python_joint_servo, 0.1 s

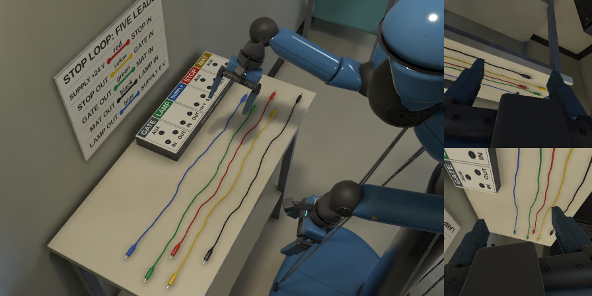R joints -17 8 108 19 -95 97, 505 -6 215, 22 40 -89, -93 -20 -32, 94. L joints 9 -57 136 -2 -54 -173, 195 244 131, 42 9 -90, -27 96 -3, 94. Torso joints 845. Base. Camera 90 801 1156, 29 -54 -79, -88 -48 1
right.servo_j([-0.301, 0.147, 1.885, 0.328, -1.665, 1.695])
right.gripper.move(0.094)
left.servo_j([0.164, -0.997, 2.378, -0.034, -0.939, -3.011])
left.gripper.move(0.094)
torso.move(0.845)
base.move(0.000, 0.000, 0.000)

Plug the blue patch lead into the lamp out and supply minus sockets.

right.servo_j([-0.288, 0.138, 1.897, 0.337, -1.668, 1.686])
left.servo_j([-0.088, -1.005, 2.382, -0.169, -0.959, -2.707])
base.move(0.008, 0.021, 0.020)
